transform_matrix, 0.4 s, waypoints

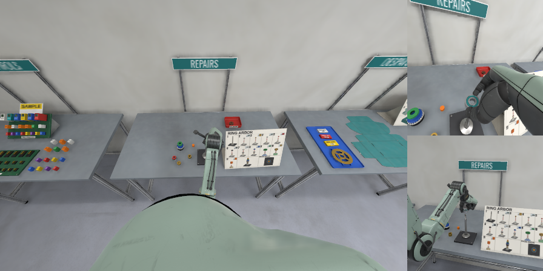R 615 -216 239, 35 24 -91, 61 -79 2, 21, tips 20 28 149, 20 81 150, 8 54 76, -14 52 67. Base. Head -18 51. Camera 102 -24 954, 60 -20 -78, -31 -95 0
matrix: 0.710 0.612 0.348 0.615 0.563 -0.790 0.243 -0.216 0.424 0.023 -0.906 0.239; gripper: 0.021; thumb: 0.020 0.028 0.149; index: 0.020 0.081 0.150; middle: 0.008 0.054 0.076; ring: -0.014 0.052 0.067
base: 0.000 0.000 0.000
head: -0.317 0.890

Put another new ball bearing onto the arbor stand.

matrix: 0.711 0.611 0.349 0.614 0.562 -0.791 0.241 -0.216 0.423 0.024 -0.906 0.117; gripper: 0.006; thumb: 0.021 0.041 0.147; index: 0.021 0.068 0.147; middle: 0.008 0.054 0.075
